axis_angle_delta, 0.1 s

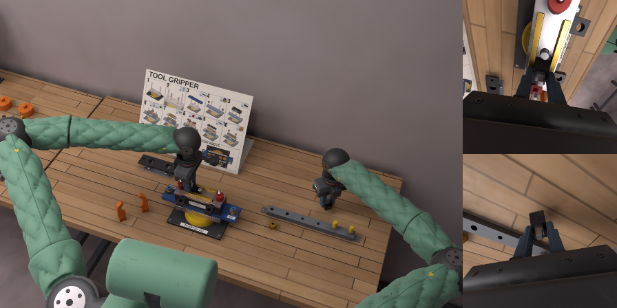R 827 -214 55, 1 0 -100, 65 -76 0, 25. L 654 217 152, 0 0 -100, -100 0 0, 25. Base. Camera -379 -325 1566, 63 24 -74, 36 -93 0

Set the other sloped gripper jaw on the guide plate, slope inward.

right position: -0.2 0.5 0.3; rotation: -0.01 0.04 1.00 0.8; gripper: 0.0
left position: 0.0 0.0 -0.1; rotation: -0.88 -0.48 0.03 0.1; gripper: 0.0
base: 0.0 0.0 0.0
